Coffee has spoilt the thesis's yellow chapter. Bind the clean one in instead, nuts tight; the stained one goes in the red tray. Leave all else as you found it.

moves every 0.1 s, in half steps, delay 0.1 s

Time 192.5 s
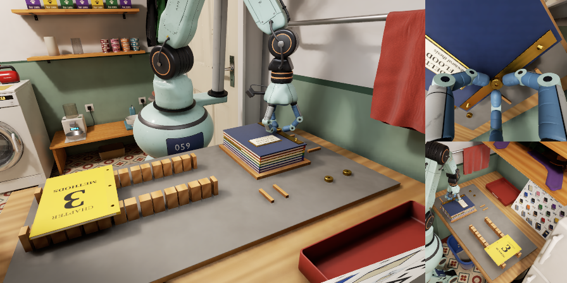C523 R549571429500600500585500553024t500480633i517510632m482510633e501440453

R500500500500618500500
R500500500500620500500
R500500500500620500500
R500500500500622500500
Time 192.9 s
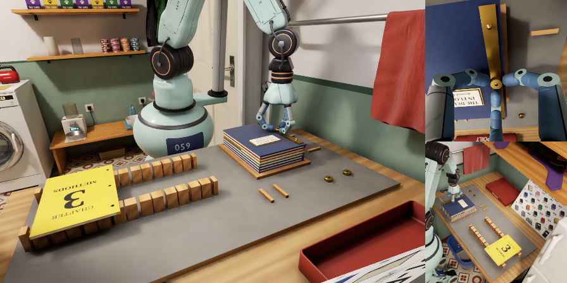C523 R549571429500600500594500467024t500480633i517510632m482510633e501440453

R500500500500618500500
R500500500500618500500
R500500500500620500500
R500500500500616500500
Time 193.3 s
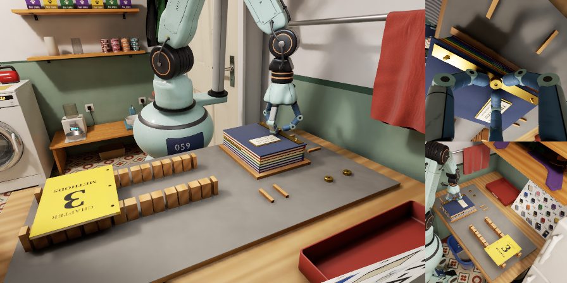C523 R549571429499600500533500406024t500480633i517510632m482510633e502440453

R500500500500618500500
R500500500499618498500
R500500500499618498500
R500500500500618500500
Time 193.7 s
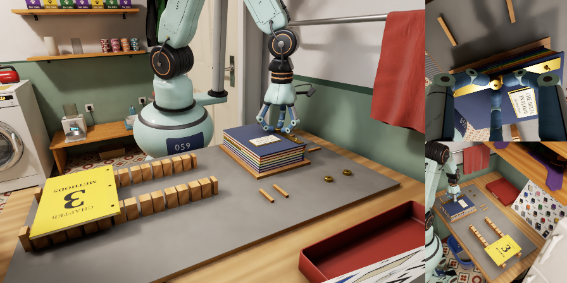C523 R549571429500600500447500415024t500480633i517510632m482510633e501440453

R500500500500618500500
R500500500500620500500
R500502500500618500500
R500502500500590500500t500505500i496498500m504497500
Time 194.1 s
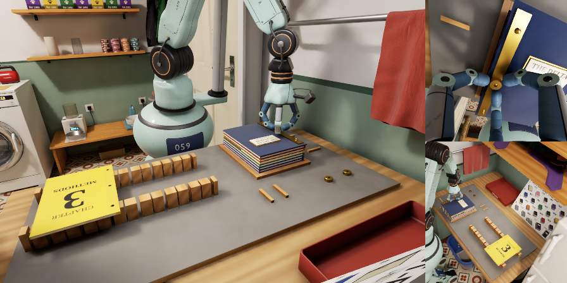C523 R549571429500600500401500488024t500480633i517510632m482510633e501440453

R500502500500544500500
Rt500505500m504497500
Rt500499500i496498500m501500500
hold
